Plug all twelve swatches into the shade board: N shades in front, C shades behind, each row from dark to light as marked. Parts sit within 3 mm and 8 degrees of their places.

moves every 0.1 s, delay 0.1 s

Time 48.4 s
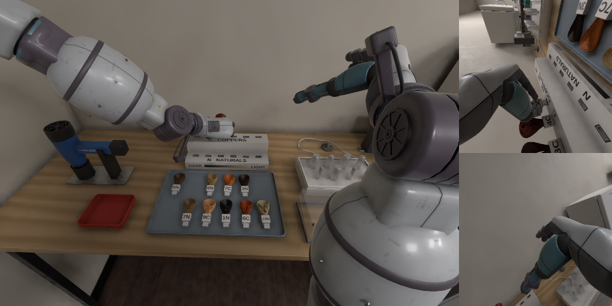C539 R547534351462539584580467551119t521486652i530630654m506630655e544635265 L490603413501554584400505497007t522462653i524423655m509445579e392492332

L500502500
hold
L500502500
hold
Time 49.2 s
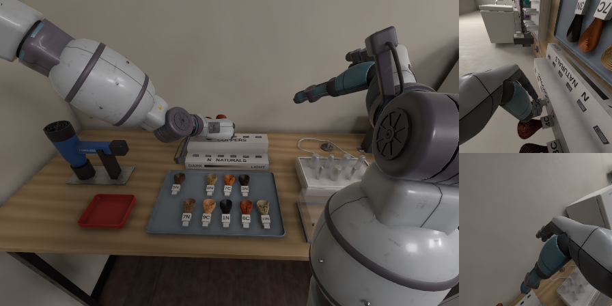C539 R547534351462539584580467551119t521486652i530630654m506630655e544635265 L491604413501554584400505497007t521461653i524423655m509445579e392493332

L500502500
L500504500
L500506501
L500507501500499499500e502503503
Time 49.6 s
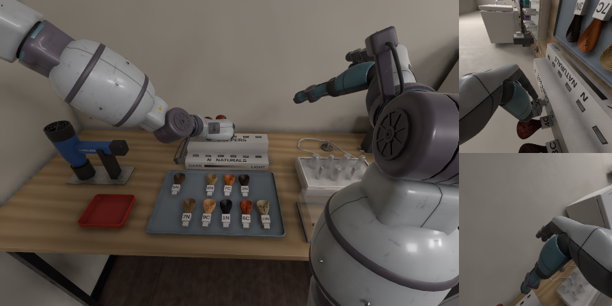C539 R547534351462539584580467551119t521486652i530630654m506630655e544635265 L491605413501554584400505497007t521461653i524423655m509445579e392493332

L499507501
L499507501
L499506501
L500506501
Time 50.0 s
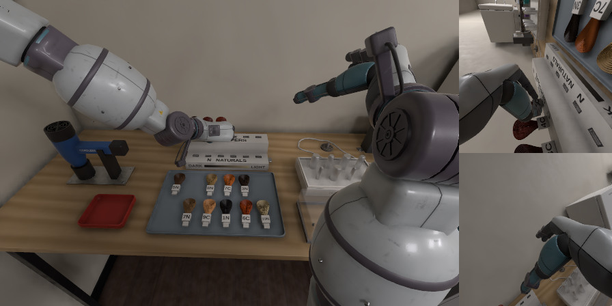C539 R547534351462539584580467551119t521486652i530630654m506630655e544635265 L491607413500554584400506496007t521461652i523423655m509445579e393495333

hold
Lt503493499
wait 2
L499502501t502496499i500504499
L499501501t500500499i500499500
Lt500501500
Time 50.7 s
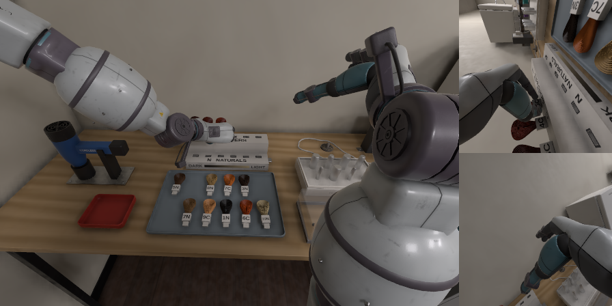C539 R547534351462539584580467551119t521486652i530630654m506630655e544635265 L491607413500554584400506496008t520462653i523423655m509445579e393496334

L500501501
Lt500501500i500499500
L500499500t500501500
L500496497t500505500i499495500m500500501
L501492493t501506500i499493499m500500502
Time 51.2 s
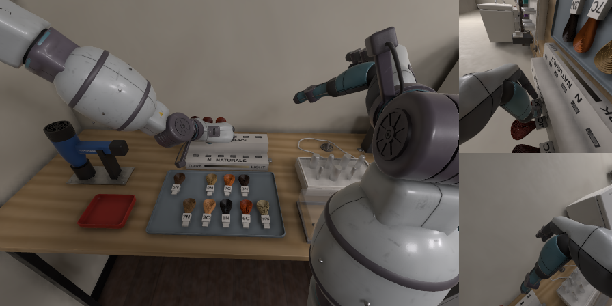C539 R547534351462539584580467551119t521486652i530630654m506630655e544635264 L490607413500554584400506496011t520464653i523420655m509445579e393496334

L501489488498500500500i499495500m500502509
L502488484495500500500m500502510
L504492478488501501500m500501509
L506496472480501501500m500500503
